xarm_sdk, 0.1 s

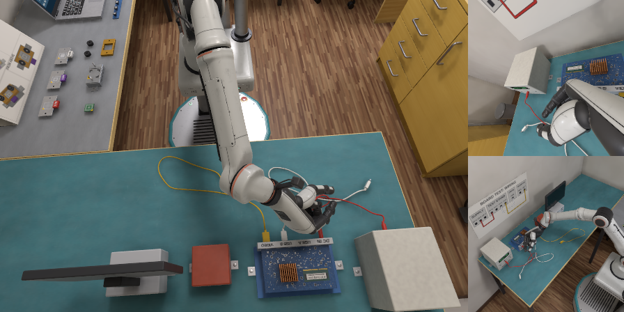R 688 338 119, -41 81 -41, 82 14 -55, 6, tips 21 47 177, 22 86 178, 9 62 106, -14 57 94, -30 55 85. Base. Camera 885 90 841, -44 -1 -90, 7 100 -4
arm.set_servo_cartesian([688.2, 338.2, 119.1, -126.9, -46.5, 55.3])
arm.set_gripper_position(37)
arm.move_thumb(21.4, 46.7, 176.7)
arm.move_index(22.1, 85.8, 178.4)
arm.move_middle(9.0, 62.1, 105.7)
arm.move_ring(-14.1, 56.9, 93.6)
arm.move_little(-30.0, 55.5, 84.7)
base.move(0.0, 0.0, 0.0)

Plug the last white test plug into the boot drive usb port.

arm.set_servo_cartesian([682.9, 360.5, 118.7, -136.2, -48.4, 68.7])
arm.set_gripper_position(38)
arm.move_thumb(21.4, 46.6, 176.7)
arm.move_index(22.2, 85.8, 178.5)
arm.move_middle(8.8, 62.1, 105.2)
arm.move_ring(-14.2, 56.9, 93.6)
arm.move_little(-30.4, 55.4, 84.6)
base.move(0.2, 0.0, 0.0)
